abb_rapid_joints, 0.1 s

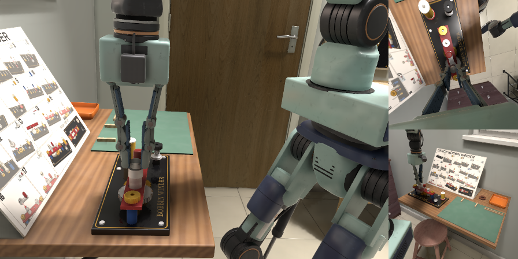R joints -2 35 3 100 -2 45 -60, 535 36 909, 0 0 -100, -91 40 0, 17. Torso joints 361. Base. Camera 689 492 1137, -46 -81 -35, -88 47 7
MoveAbsJ [-1.6,34.9,3.1,99.9,-2.3,45.3,-60.4], vmax, fine, tool0;
g_MoveTo 17.0;
Set_torso [360.7];
Set_base [0.0,0.0,0.0];

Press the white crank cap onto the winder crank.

MoveAbsJ [-1.6,35.7,3.1,99.8,-2.3,44.8,-60.4], vmax, fine, tool0;
g_MoveTo 8.9;
Set_base [0.0,0.2,0.0];
